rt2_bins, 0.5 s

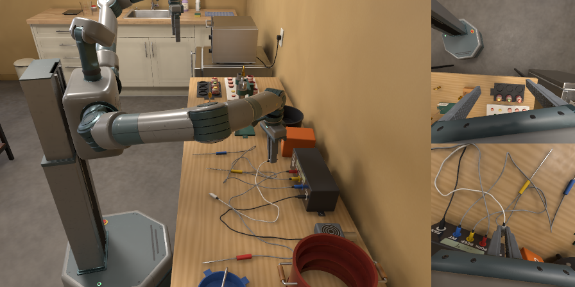R 690 -285 82, 10 1 -99, -6 100 0, 11. L 444 574 341, 0 0 -100, 0 100 0, 128. Base. Camera 230 -1222 814, 20 81 -55, 97 -23 1

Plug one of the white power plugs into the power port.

0 161 130 113 128 128 88 255 128 128 128 128 128 128 0 128 128 128
